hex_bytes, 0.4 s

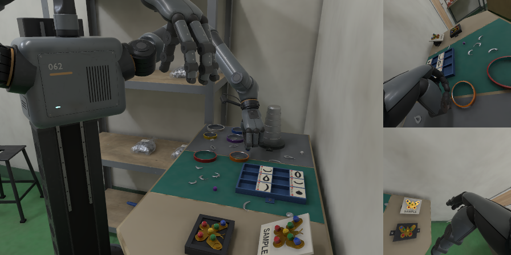R -11 68 490, 0 100 0, 63 0 -77, 96, tips 17 -13 122, 29 106 123, 6 107 125, -18 107 121. L 200 400 927, 0 100 1, -13 0 99, 0, tips 17 -38 107, 24 -52 109, 6 -44 75, -13 -41 67. Base. Camera 440, 0 33 94, 100 -1 0

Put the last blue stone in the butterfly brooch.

8008008008008008000008008008008008008008008008008008008007F081E7BA7FF8007E5E947FE89C81080974B804800800800800800800800800800
